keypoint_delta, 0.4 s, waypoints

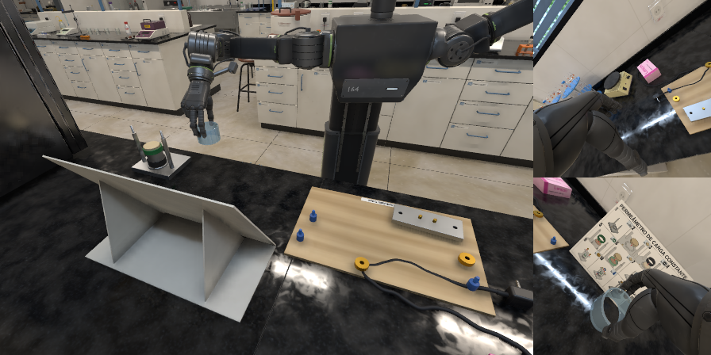R -174 314 645, 1 100 0, -21 0 -98, 54, tips 13 3 105, 20 70 105, 5 70 105, -9 36 47, -18 35 43. L 578 186 492, 0 100 0, 10 0 99, 81, tips 13 10 103, 18 -89 104, 3 -90 105, -11 -90 102, -24 -88 86. Base. Camera 1424, -3 60 80, 100 5 0

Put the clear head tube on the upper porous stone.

R349486583501499483491499517t501520499i499491500m500491499r500500500l501499501 L500500500500500500500500500 B500500500
